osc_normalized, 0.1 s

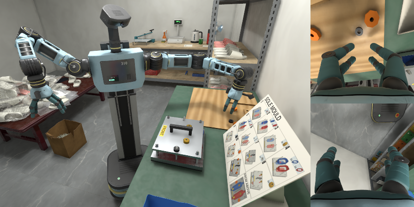R 302 -359 198, 0 0 -100, 0 100 0, 112, tips 19 -66 131, 19 66 131, -19 66 131, -19 -66 131. L 393 590 100, -11 -11 -99, 70 -71 1, 34, tips 19 25 130, 19 -25 131, -19 -24 131, -19 24 131. Base. Camera 1104 -10 603, -86 20 -48, 24 97 -3

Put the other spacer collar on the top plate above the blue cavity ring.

[0.000, 0.000, 0.000, 0.000, 0.000, 0.000, -1.00, 0.000, 0.000, 0.000, 0.000, 0.000, 0.000, 0.000, 0.000, 0.000, 0.000, 0.000, 0.000, 0.000, 0.005, -0.048, 0.000, 0.000, 0.000, 0.40, 0.000, 0.000, 0.000, 0.000, 0.000, 0.000, 0.000, 0.000, 0.000, 0.000, 0.000, 0.000, 0.000, 0.000, 0.000]
